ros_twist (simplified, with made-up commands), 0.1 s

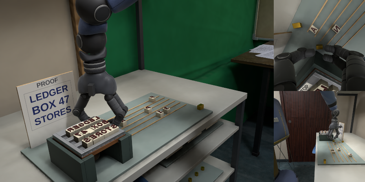R 742 -10 39, 0 0 -100, -76 -65 0, 22, tips 0 -23 159, 15 21 160, -15 21 161. Base. Camera 125 316 421, 74 -56 -37, -62 -79 -5

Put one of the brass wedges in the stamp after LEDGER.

twist: {linear: {x: 0.011, y: -0.004, z: 0.019}, angular: {x: 0.01, y: 0.01, z: 0.09}}
gripper: {position: 0.023}
thumb: {thumb_x: 0.000, thumb_y: 0.000, thumb_z: 0.000}
index: {index_x: 0.000, index_y: 0.000, index_z: 0.000}
middle: {middle_x: 0.000, middle_y: 0.000, middle_z: 0.000}
cmd_vel: {linear: {x: 0.000, y: 0.000}, angular: {z: 0.00}}
